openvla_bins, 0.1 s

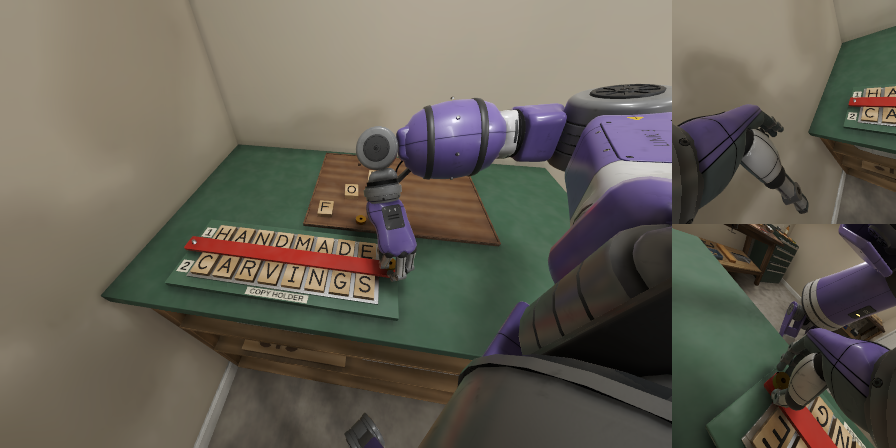R 112 78 459, 0 69 73, 26 70 -66, 28, tips 15 26 124, 24 69 125, 6 69 125, -10 41 60. L -397 102 180, 0 68 73, 64 56 -52, 96, tips 15 12 123, 21 -106 124, 4 -106 125, -13 -107 122. Base. Head -40 47. Camera 448, 0 -68 -73

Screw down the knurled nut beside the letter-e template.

128 128 128 128 102 99 76 128 128 128 128 128 128 128 128 128 128 128 129 128 128 128 128 128 128 255 128 128 128 128 128 128 128 128 128 128 128 128 128 128 128 128 128
